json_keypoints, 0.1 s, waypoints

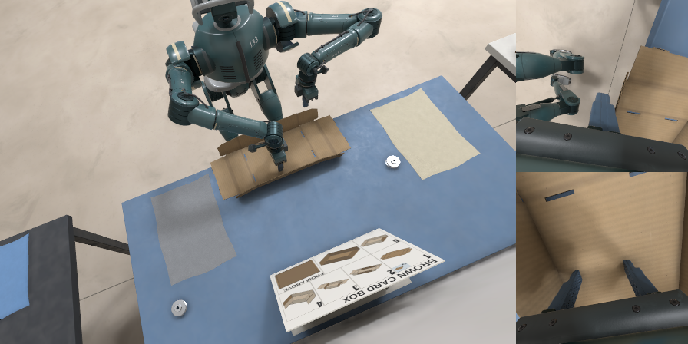R 472 -25 795, 0 0 -100, -100 5 0, 69. L 309 187 851, 2 -1 -100, 100 -4 2, 0. Base. Camera 945 -193 1776, -43 7 -90, 40 91 -11
{"right": {"points": [471.5, -25.7, 914.8, 516.5, -27.4, 794.9, 427.1, -23.2, 794.7]}, "left": {"points": [306.5, 188.4, 970.7, 318.8, 186.9, 850.9, 298.8, 187.8, 850.5]}, "base": [0.0, 0.0, 0.000]}

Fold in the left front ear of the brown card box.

{"right": {"points": [470.0, -26.4, 901.5, 515.8, -27.7, 781.9, 426.3, -23.7, 781.2]}, "left": {"points": [309.0, 195.8, 952.9, 320.8, 194.6, 833.0, 300.8, 195.4, 832.7]}, "base": [-0.5, 0.0, 0.000]}
